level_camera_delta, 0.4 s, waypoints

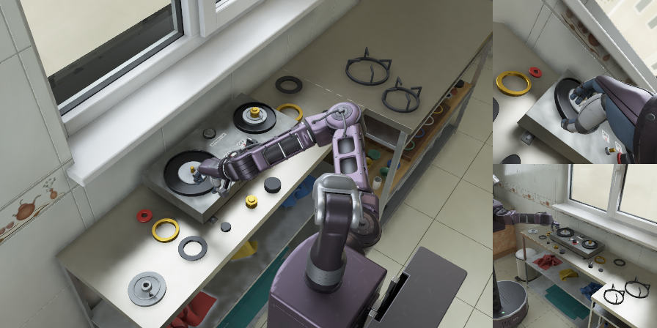R -108 1117 935, -15 98 11, -80 -19 57, 38, tips 12 14 105, 20 65 105, 5 64 105, -9 34 53, -18 32 48. Base. Camera 1232, 0 74 67, 100 0 0

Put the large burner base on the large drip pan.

R426518374494482490499t500500500i500500499r500500502l500500501 B500500500
